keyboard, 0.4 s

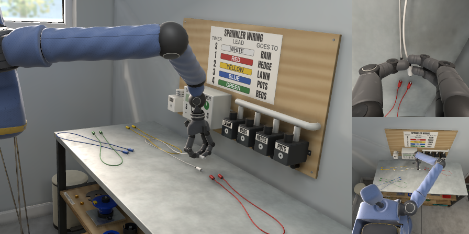R 146 653 1672, 11 99 -3, 80 -7 59, 0, tips 0 -14 158, 15 3 159, -15 14 161. Base. Camera 1583, 2 27 96, 100 -6 0

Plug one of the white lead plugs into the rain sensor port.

> a40 r33 w39 i1 q10 l1 thumb 0 1 -1 index 0 -1 0 middle 0 -1 -1
